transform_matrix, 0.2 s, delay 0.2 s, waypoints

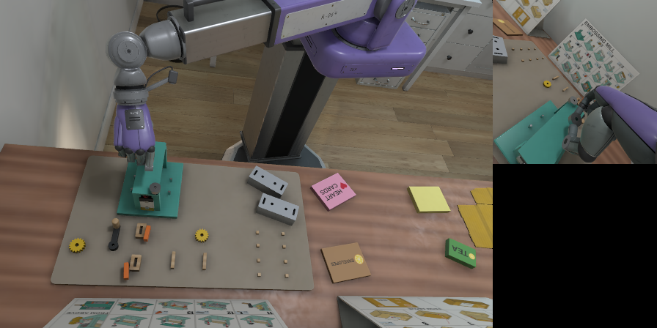R 341 -614 142, 1 -1 -100, 100 2 1, 3, tips 18 31 104, 18 64 105, 7 33 71, -8 29 65, -17 31 57. Base. Camera 785 -605 766, -53 28 -81, 23 96 18
matrix: -0.020 1.000 0.006 0.341 1.000 0.020 -0.006 -0.614 -0.006 0.005 -1.000 0.142; gripper: 0.003; thumb: 0.018 0.031 0.104; index: 0.018 0.064 0.105; middle: 0.007 0.033 0.071; ring: -0.008 0.029 0.065; little: -0.017 0.031 0.057
base: 0.000 0.000 0.000

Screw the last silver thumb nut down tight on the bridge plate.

matrix: -0.034 0.999 0.000 0.276 0.999 0.034 -0.005 -0.616 -0.005 0.000 -1.000 0.129; gripper: 0.000; thumb: 0.017 0.036 0.101; index: 0.020 0.056 0.101; ring: -0.008 0.029 0.064; little: -0.016 0.031 0.059
base: 0.001 0.000 0.000
